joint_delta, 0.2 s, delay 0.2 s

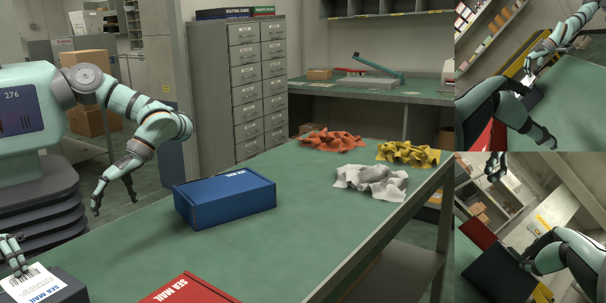R joints 8 12 -33 108 -42 -27 66, 493 -46 84, 78 24 -57, 54 17 82, 0, tips 13 32 105, 18 44 105, 4 44 106. L joints 41 50 -26 102 118 -88 -9, 459 159 146, -3 -15 -99, -24 96 -14, 81, tips 13 10 103, 17 -85 105, 3 -89 105. Torso joints 301. Base. Camera 1251 -34 510, -80 50 -32, 55 83 -7

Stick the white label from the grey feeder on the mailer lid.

R509504498503518488494500t501509497i500498499m500495498 L501500500499500500500500t500500500i500496499m500500500
